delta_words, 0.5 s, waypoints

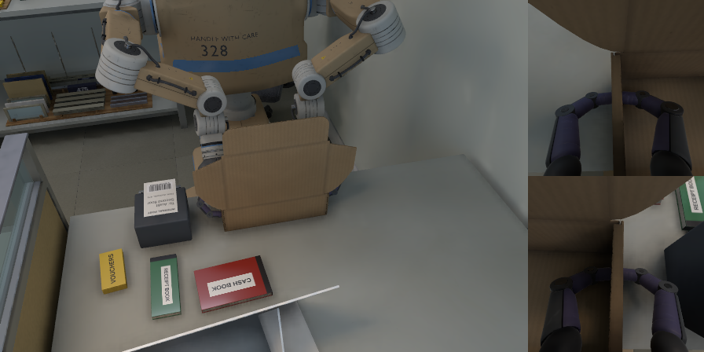R -113 816 748, 13 76 -64, -98 0 -20, 4, tips 0 -11 128, 0 10 129. L 129 807 797, 13 75 -64, -98 0 -20, 4, tips 0 12 128, 0 -9 129. Base. Camera 832, -1 67 74, 100 2 0

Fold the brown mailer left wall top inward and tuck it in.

R down 8 away 1 tipaway 0 close 4t500516489i500473481 L left 1 down 15 tipaway 0 close 4t500483489i500526480 B500500500
